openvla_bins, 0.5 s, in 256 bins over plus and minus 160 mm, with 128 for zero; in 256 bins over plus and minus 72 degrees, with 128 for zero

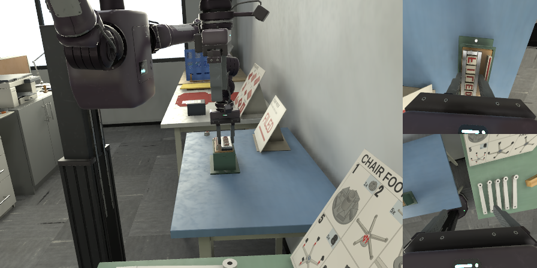R 38 -93 725, 6 95 30, -14 31 -94, 110. L 95 24 1347, 6 95 30, -100 6 3, 38. Base. Camera 1313, -6 -95 -30

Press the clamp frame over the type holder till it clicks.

129 128 128 128 128 128 255 128 117 125 128 128 128 66 128 128 128
